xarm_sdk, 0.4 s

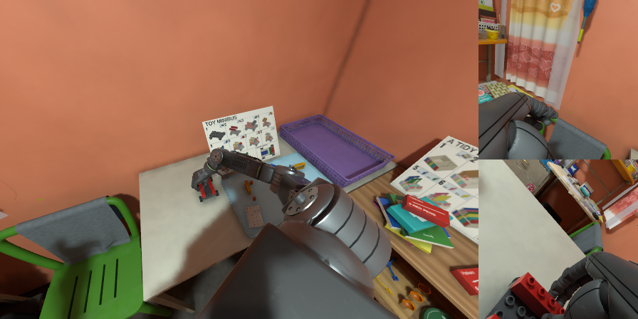R 540 -293 803, 14 3 -99, 41 91 9, 11, tips 12 26 104, 20 49 105, 6 49 105, -8 35 47, -18 35 42. L 427 345 1199, 35 -72 -60, -90 -43 -1, 81, tips 13 10 103, 18 -89 104, 3 -89 105, -11 -90 102, -24 -88 86. Base. Head -50 44. Camera 105 -62 1427, 47 -55 -69, -76 -65 0
right.set_servo_cartesian([539.9, -293.5, 803.1, 174.8, 6.4, 154.8])
right.set_gripper_position(115)
right.move_thumb(12.5, 25.7, 104.3)
right.move_index(19.5, 49.2, 105.1)
right.move_middle(6.1, 49.3, 104.6)
right.move_ring(-8.2, 35.4, 46.9)
right.move_little(-18.3, 35.2, 42.3)
left.set_servo_cartesian([426.9, 344.7, 1198.9, -179.1, -53.5, -65.2])
left.set_gripper_position(850)
left.move_thumb(12.6, 10.3, 103.3)
left.move_index(17.8, -89.0, 104.3)
left.move_middle(3.3, -89.5, 105.3)
left.move_ring(-10.6, -90.1, 102.1)
left.move_little(-23.6, -87.9, 85.8)
base.move(0.0, 0.0, 0.0)
head.move(-49.7, 43.6)

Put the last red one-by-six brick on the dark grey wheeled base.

right.set_servo_cartesian([540.1, -292.4, 791.5, 172.9, 6.3, 154.5])
right.set_gripper_position(0)
right.move_thumb(17.4, 64.0, 83.2)
right.move_index(16.5, 30.2, 96.1)
right.move_middle(4.5, 32.1, 94.3)
right.move_ring(-8.8, 36.0, 46.7)
right.move_little(-17.8, 34.7, 42.7)
left.set_servo_cartesian([426.7, 344.8, 1199.0, -179.0, -53.4, -65.2])
base.move(0.0, 0.1, 0.0)
